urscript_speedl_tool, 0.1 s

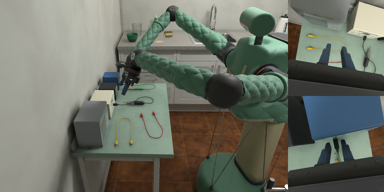R -185 763 1524, -43 90 1, 4 0 100, 28. L -115 571 1042, -43 90 1, 4 0 100, 28. Camera 816, -1 50 87, 100 2 0

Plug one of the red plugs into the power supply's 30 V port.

speedl(in_tool([-0.002, 0.003, -0.013, 0.00, 0.00, 0.00]), a=5) # right
rq_move(190) # right
speedl(in_tool([-0.010, 0.006, 0.000, 0.00, 0.00, 0.00]), a=5) # left
rq_move(191) # left
